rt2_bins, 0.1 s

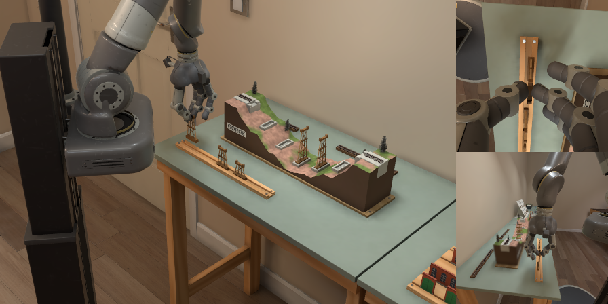R 280 320 133, 3 2 -100, 80 60 4, 1, tips 0 -16 177, 30 27 178, 0 9 178, -30 26 178. Base. Camera 170 -1390 1048, 11 84 -52, 99 -12 1

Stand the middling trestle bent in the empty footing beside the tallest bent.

0 135 126 139 128 128 137 255 128 128 128 128 128 128 128 128 128 128 128 128 128 128 128
